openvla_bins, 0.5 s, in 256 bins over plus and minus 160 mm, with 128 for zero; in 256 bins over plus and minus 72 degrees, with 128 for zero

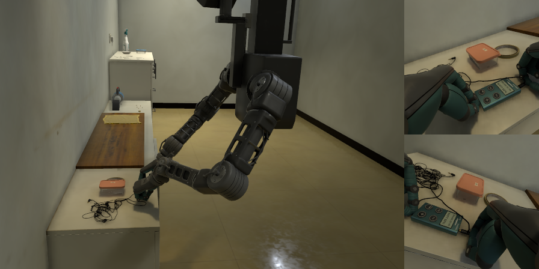R -246 245 1692, -4 100 2, -100 -4 -2, 0, tips 17 39 106, 19 51 107, 7 44 68, -10 41 60. L -242 269 1559, -4 78 62, 100 3 2, 0, tips 17 -41 123, 22 -49 125, 6 -44 67, -10 -40 59. Base. Camera 715, 4 -96 -28

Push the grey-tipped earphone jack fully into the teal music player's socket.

125 129 122 128 128 128 0 128 128 128 128 128 128 128 128 128 128 128 128 128 128 128 128 128 128 0 130 117 120 131 140 119 128 127 125 128 127 126 128 128 128
